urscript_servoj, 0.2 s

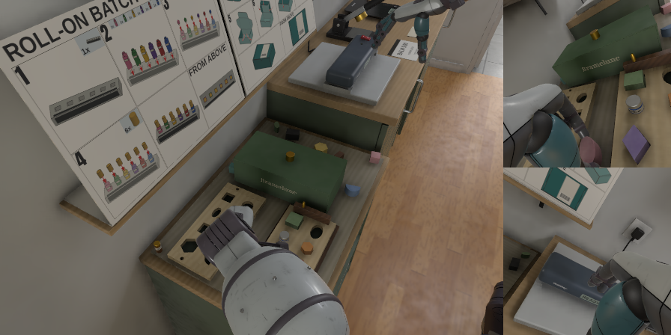R joints 93 74 -94 121 45 -56 63, 631 -346 283, 4 0 -100, 100 -2 4, 119, tips 21 -14 152, 30 130 154, 6 130 155. L joints 43 53 -45 85 84 -46 -41, 678 345 43, 2 -3 -100, -65 76 -4, 23, tips 21 -27 153, 22 -87 154, 9 -55 79. Torso joints 535. Camera 357 695 783, 45 -55 -70, -79 -62 -2
servoj([1.6318, 1.2979, -1.6486, 2.1140, 0.7826, -0.9763, 1.0970]) # right
rq_move(0) # right
set_thumb([0.021, -0.014, 0.152]) # right
set_index([0.030, 0.130, 0.154]) # right
set_middle([0.006, 0.130, 0.155]) # right
servoj([0.7494, 0.9225, -0.7799, 1.4768, 1.4591, -0.7962, -0.7166]) # left
rq_move(205) # left
set_thumb([0.021, -0.027, 0.153]) # left
set_index([0.022, -0.087, 0.154]) # left
set_middle([0.009, -0.055, 0.079]) # left
set_torso([0.535])

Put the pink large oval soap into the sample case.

servoj([1.6320, 1.2976, -1.6486, 2.1143, 0.7824, -0.9773, 1.0971]) # right
servoj([0.7205, 0.9376, -0.7803, 1.5242, 1.3329, -0.7231, -0.4983]) # left
rq_move(238) # left
set_thumb([0.021, -0.037, 0.152]) # left
set_index([0.023, -0.078, 0.153]) # left
